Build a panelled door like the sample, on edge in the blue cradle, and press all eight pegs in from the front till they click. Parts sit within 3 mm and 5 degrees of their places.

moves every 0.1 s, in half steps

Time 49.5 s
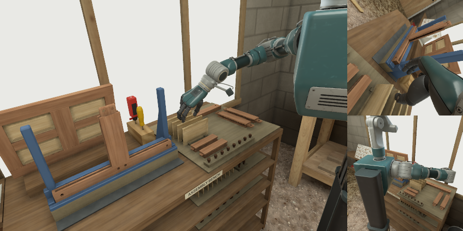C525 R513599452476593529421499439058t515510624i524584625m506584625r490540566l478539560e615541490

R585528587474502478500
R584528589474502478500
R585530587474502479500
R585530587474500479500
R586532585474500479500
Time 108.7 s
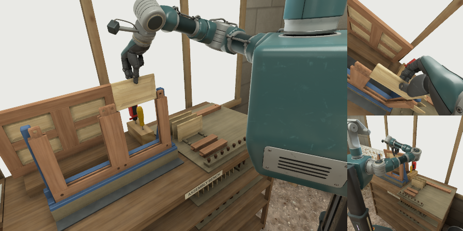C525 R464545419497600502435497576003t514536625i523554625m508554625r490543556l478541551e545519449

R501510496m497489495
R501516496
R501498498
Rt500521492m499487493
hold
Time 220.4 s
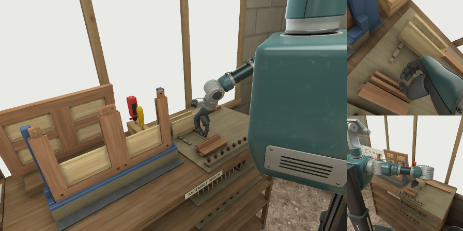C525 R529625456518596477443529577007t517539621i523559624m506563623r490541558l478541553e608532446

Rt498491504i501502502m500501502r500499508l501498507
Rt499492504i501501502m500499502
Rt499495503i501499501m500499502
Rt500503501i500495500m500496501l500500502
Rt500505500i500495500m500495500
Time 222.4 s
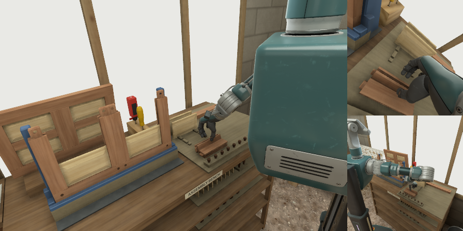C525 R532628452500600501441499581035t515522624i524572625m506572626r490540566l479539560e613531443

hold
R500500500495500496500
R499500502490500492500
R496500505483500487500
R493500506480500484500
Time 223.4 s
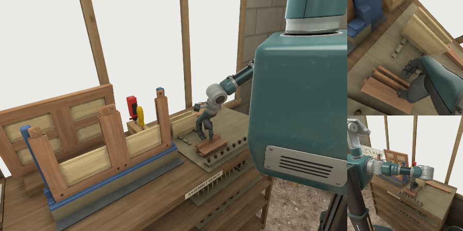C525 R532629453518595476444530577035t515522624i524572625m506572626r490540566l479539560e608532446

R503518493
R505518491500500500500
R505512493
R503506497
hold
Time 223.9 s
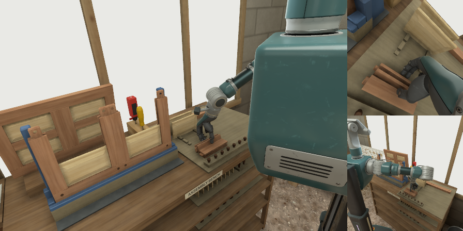C525 R532633452519595474444532576035t515522624i524572625m506572626r490540566l479539560e607533446

hold
Rt500504500i500497500m500497500
Rt500506500i500495500m500494500
Ri500495500
Rt500505500i500495500m500494500
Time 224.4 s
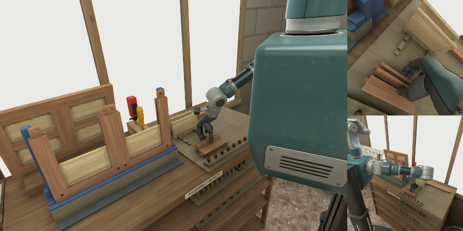C525 R532633452519595474444532576024t515527624i524567625m506566626r490540566l479539560e607533446

Rt500504500i500495500m500494500
Rt500499500i500495500m500494500
Rt500499500i500494500m500500499
Rt500507498i500498499m500497498
Rt501516496i499497498m500495497r500500497l500500498
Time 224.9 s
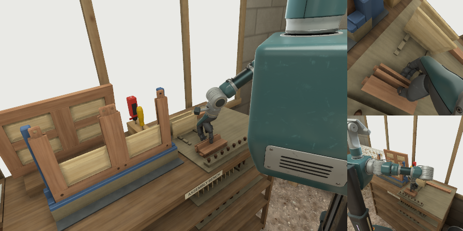C525 R532633452519595474444532576021t515527625i524563626m506563625r490540566l479539560e607533446

Rt502522494i499494498m500491497
Rt502520494i499492497m499490496r500500497l501500497
R498496499r500500497l501501497
R494492504i498491497r500500497
R490484509r500500497l500500498
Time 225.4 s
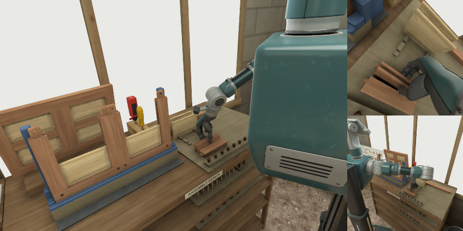C525 R532633453519595474444532576019t515529624i524563625m506563625r490540561l479540556e606533446

R490474509502500501500r500500497l500500498
R493460506509500505500
R497454503514500509500t501518494r500501497l500501498
R498466499510500508500
hold
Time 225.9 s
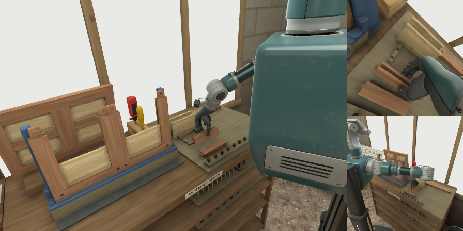C525 R530624455515597480443525578019t515530624i523564625m506563625r490541558l478540553e610531445

R499498497502500501500r500501499l500501498
R501500498
hold
Rr499501499
hold
R498490495
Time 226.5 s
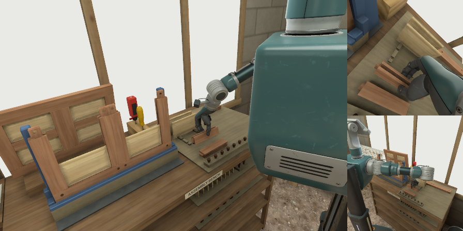C525 R530624455514597481443524578019t515530624i523564625m506563625r490542556l478541551e611531445

R492474493
R484446486
R475418476
R465396468502498501500
R460386464503498499500
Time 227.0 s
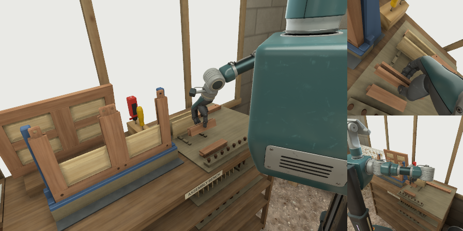C525 R525608451514597482443523579019t515530624i523564625m506563625r489543556l478541551e612529444

R456384458504498500500
R454386453
R451390449504500500500
R446394446506498500500t500518495
R441398442508498501500
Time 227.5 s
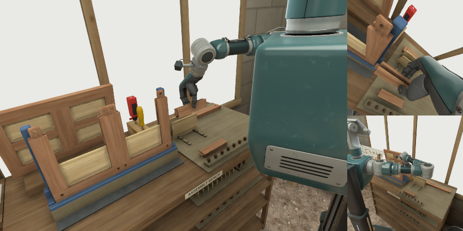C525 R512579439514598486442520579019t515530624i523564625m506563625r489543556l478541551e600530449

R436404438510498502500
R428412435510498502500
R420422434512498502500e374452513
R409434436514498503500e364442498
R400446443514498503500e370446488
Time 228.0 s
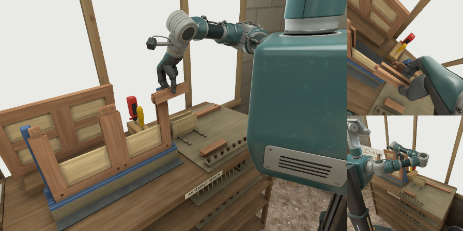C525 R492557424512599497440510579019t515529624i523563625m506563625r489543556l478541551e566521454

R393464456512498502500e381454477
R392478475514498503500e399464473
R406490488512498502500e420482474
R433498496506498502500e448494480
R463500501503498503500
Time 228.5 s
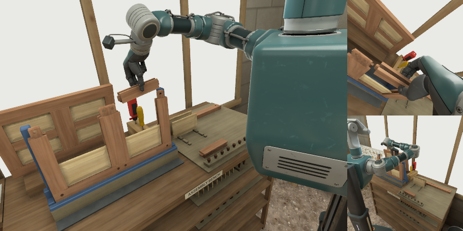C525 R466551418511599506439502579019t515529624i523563625m506563625r489543556l478541551e541513447

R487500501
hold
hold
hold
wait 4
R500500496500502500500
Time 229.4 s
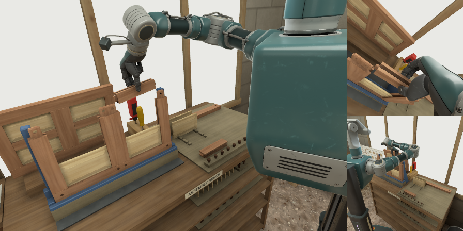C525 R464552418510599507438501578019t515529624i523563625m506563625r489543556l478541551e540513447

R500504496502506501500
R501506498
R501508498
R501510496500502500500
R501510496
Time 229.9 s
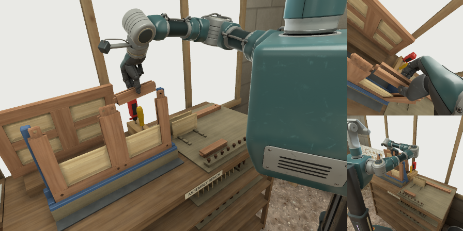C525 R464554419510599507441500580019t515529624i523563625m506563625r489543556l478541551e539514447

R501510496
R501510496
R501510496
R501510496
R501510496
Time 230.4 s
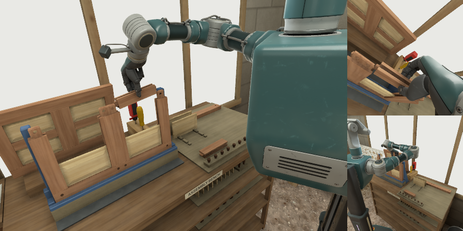C525 R464557418510599507441500581019t515529624i523563625m506563625r489543556l478541551e539516447

R501510498
R501510498
R500510496
R500510496
R500510496i499492498m500489495
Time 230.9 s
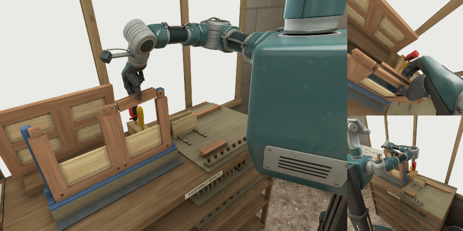C525 R464560418510599507441500581019t515529624i523563625m506563625r489543556l478541551e539517447

R501512496
R501512496495500507500
R503510497491500512500
R505506498491500512500
R505506498493500508500
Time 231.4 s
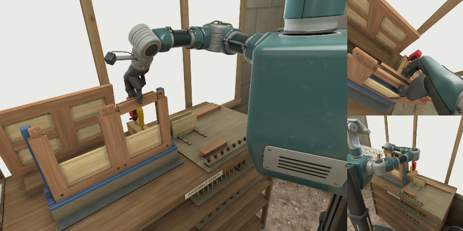C525 R464563418504600503441500581019t515529624i523563625m506563625r489543556l478541551e542520449

R501508498496498505500
R497508501
R499508502
R501508498
R504510495
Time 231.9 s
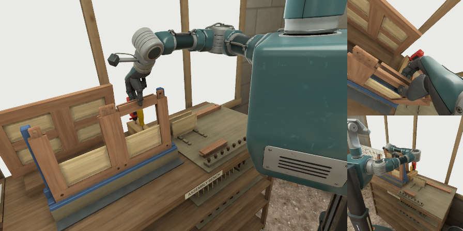C525 R464565419501600501440500580019t515529625i523563625m506563625r489543556l478541551e544522449

R505510493
hold
hold
hold
R501502496
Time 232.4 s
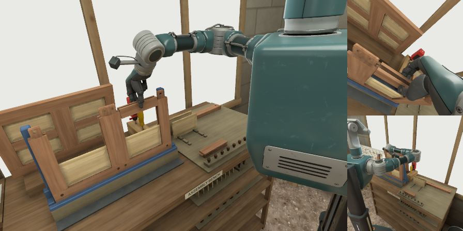C525 R465567419502600501440500580019t515529624i523563625m506563625r489543556l478541551e544523450

R501508496
R501516498
R501522498
R501526496e502506501
R501528496
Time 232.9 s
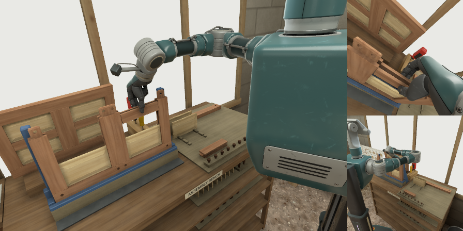C525 R465572419502600501440500580019t515529624i523563625m506563625r489543556l478541551e544525450

R500526496499500502500
R501528498
R501528498
R501528498
R501528496
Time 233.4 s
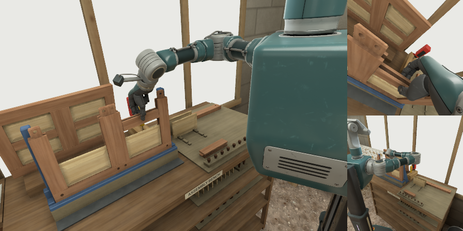C525 R464580419501600500440500580019t515529625i523563625m506563625r489543556l478541551e545528450

R501526496
R501528496
R501526498499500502500
R501524498
R501522496
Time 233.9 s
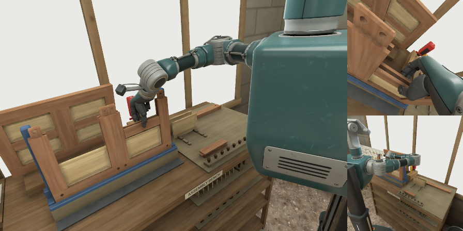C525 R464587419500600500440500580019t515529625i523563625m506563625r489543556l478541551e545532450

R500518496
R501516496e502504501
R501510498e502498501
R501506498t501514496i500494498m499492497
Rt500505499i500498500m500497499
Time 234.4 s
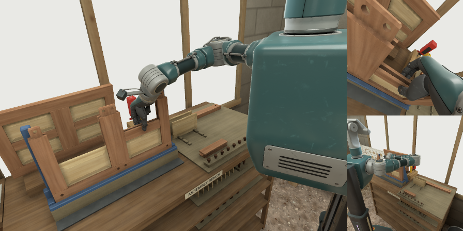C525 R464591419500600500440500580019t515529625i524563625m506563625r489543556l478541551e545533450

R501502496t500499500i500501500m500501500
Rt500499500i499502500
Rt500499500i500502500m500502500
Rt500498500i500503500m500502500
Rt500495500i500505500m500506500r500499501l500499501
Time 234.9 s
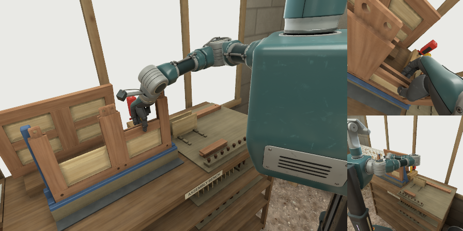C525 R464591419500600500440500580025t515526625i523566625m506566625r489542556l478541551e544533450

Rt500493500i500507500m500508500r501497503
Rr500498506l501498505
Rt500497500r500499505l501499504
hold
Rr500500502l500500502
Rr500500502
Rt500501500r500500502l500500502
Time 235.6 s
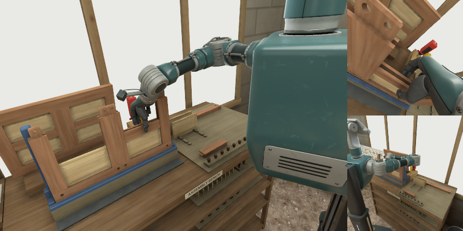C525 R464591419500600500440500580038t515520625i523573626m506573625r490540563l478539556e544533450

Rr500500502
R501492498r500500502l501500502
R501484498r500500502
R501478496
R501476496l500500501
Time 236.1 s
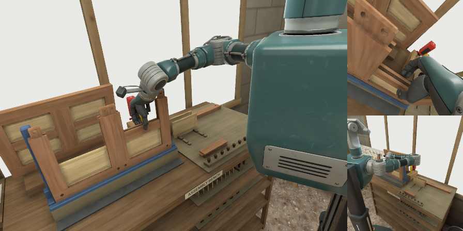C525 R464588419500600500440500580037t515521625i523573626m506573625r490540566l479539559e545532450

R501476496
R501480498
hold
R501496498
hold
hold
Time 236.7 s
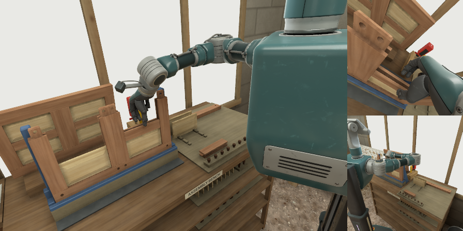C525 R464585419500600500440500580037t515521625i523573626m506573625r490540566l479539559e545531450

R501482503t500495500i500505500m500505500
R505464510497500497500t500493500i500507500m500507500
R511436523493500495500
R516414536492500493500e537460510
R527402548490500492500e548454509
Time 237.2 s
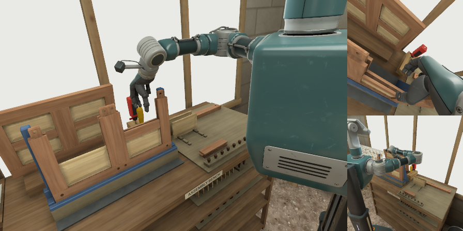C525 R467570425504600495440506580051t514514625i523579626m506580625r490540566l479539559e550525451

R540408558488500491500
R559430565490500492500
R573458568490500492500
R586494562491500495500
R591528553493500495500
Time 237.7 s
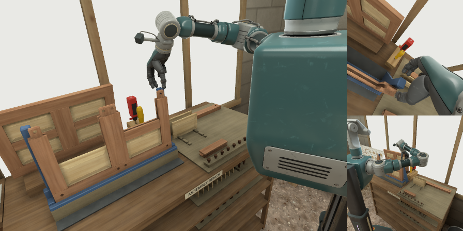C525 R486559442510598486441518579051t514514625i523580626m506580625r490540566l479539559e571522454

R592556541495500496500
R589574529495502496500
R585586517497502497500
R580592509497500497500
R577598501497500497500
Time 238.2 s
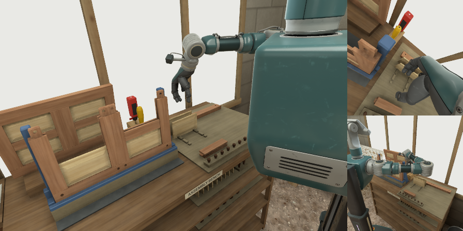C525 R506578448513598482442522579051t514514625i523580626m506580625r490540566l479539559e597529450

R573600498497500497500
R571602492496500499500
R570602490496500499500
R567604487497500497500
R564604483497500497500
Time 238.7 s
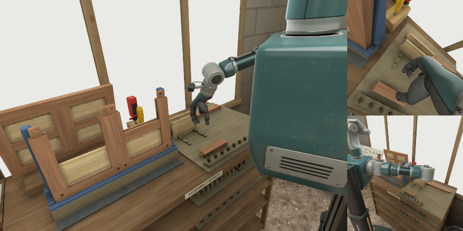C525 R527608447516596479443526577051t514514625i523580626m506580625r490540566l479539559e612530444

R560598482496500499500
R556588482496502499500
R542568484
R526544488
R511520493
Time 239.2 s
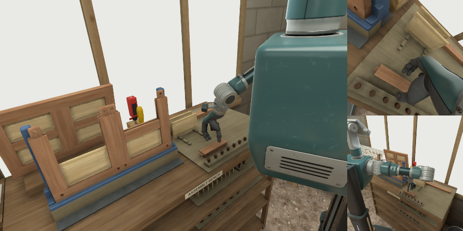C525 R538626443517596477443529577051t514514625i523580626m506580625r490540566l479539559e615529442

R503506497
hold
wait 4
R498498499
hold
R501498498
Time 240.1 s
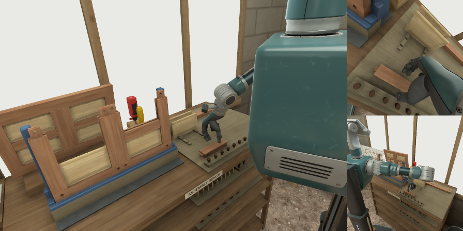C525 R538626444517596477443528577051t514514625i523580626m506580625r490540566l479539559e615530442

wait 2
R501502498
R501506496
R501510496501498498500
R501510496
R501512496
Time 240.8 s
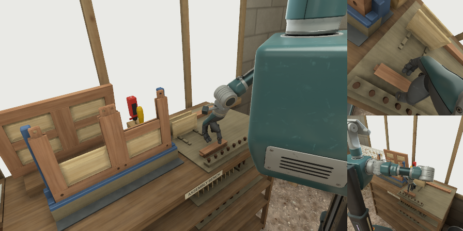C525 R538628444518596477443529577051t514514625i523580626m506580625r490540566l479539559e614530443

R501512496
R501510496
R501510498
R501510498
R501510498
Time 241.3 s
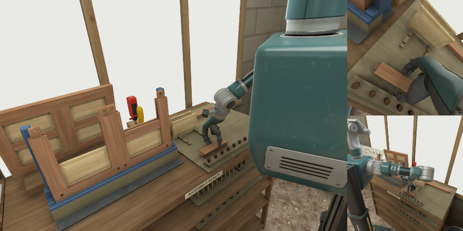C525 R538631444518596477443529577051t514514625i523580626m506580625r490540566l479539559e612531444

R501510496
R501512496
R500512496
R499510497
R501508498
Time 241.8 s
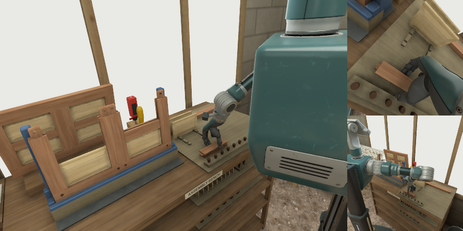C525 R538635443518596477443529577051t514514625i523580626m506580625r490540566l479539559e611532445

R501506498
R501506498
R501504498
R501498496
R501498496
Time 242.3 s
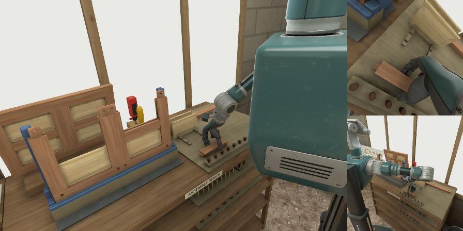C525 R538636444517596478443528577050t514514625i523579625m506580625r490540566l479539559e610532445

Ri501501500
hold
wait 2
R500496496501500498500
R498496495t500503500i500497500m500497500
R497496497t500505500i500495500m500495500
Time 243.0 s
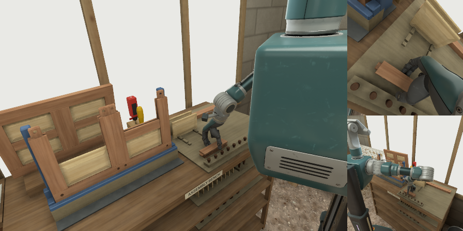C525 R538635443518596478443529577049t515515625i524578625m506579625r490540566l479539559e610532445

Rt500505500i500495500
R501498498t500505500i500495500m500495500
Rt500505500i500495500m500495500
Rt500505500i500495500m500495500
Rt500505500i500495500m500495500
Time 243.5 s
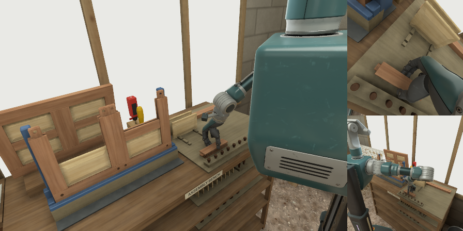C525 R538635443518596478443529577035t515521625i524571626m506572625r490540566l479539559e610532445

Rt500502500i500494500m500495500
Rt501505499i499498500m500499500
Rt501512497i499496498m500497498r500501498l500500498
Rt502519495i499494498m500494497r500500497l501500497
Rt502518495i499492498m500492497r500500497
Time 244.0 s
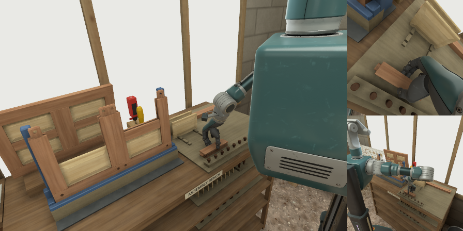C525 R538635443518596478443529577031t515524624i524570625m507570625r490540564l479539557e610532445

R501498498i499491498r500500497l501501497
R499492497t501517496m499491497r500500497
R499482497t501516496r500500497l500500498
R501472498t501514497r500500497l500500498
R501462498
